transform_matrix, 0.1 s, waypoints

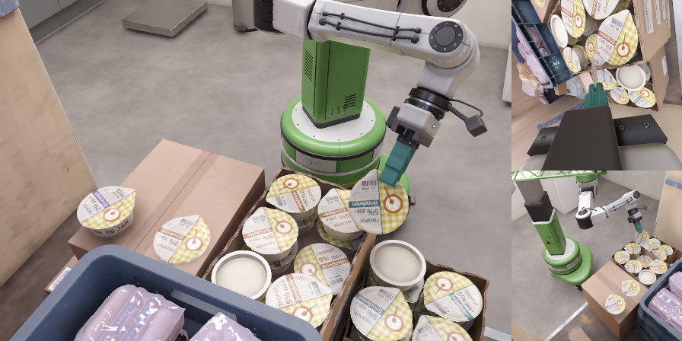R 676 -303 482, 32 -59 -74, -36 65 -67, 2. Camera 1113 -672 1036, -69 20 -70, 34 94 -6
matrix: -0.876 -0.364 0.317 0.676 -0.483 0.649 -0.589 -0.303 0.008 -0.669 -0.744 0.482; gripper: 0.002

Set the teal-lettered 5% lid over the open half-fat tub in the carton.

matrix: -0.857 -0.335 0.392 0.709 -0.515 0.552 -0.656 -0.270 0.003 -0.764 -0.646 0.465; gripper: 0.000
